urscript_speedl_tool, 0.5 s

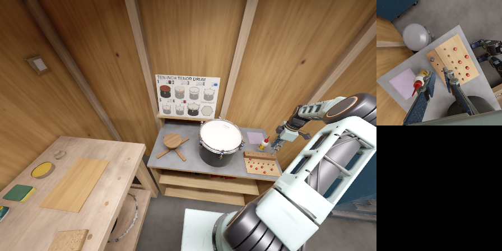R 549 667 463, -1 100 -1, -40 -1 -92, 25. Base. Camera 808, 0 71 70, 100 0 0

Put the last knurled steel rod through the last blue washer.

speedl(in_tool([0.057, -0.020, 0.033, 0.00, -0.01, -0.47]), a=5)
rq_move(209)
set_base([0.000, 0.000, 0.000])
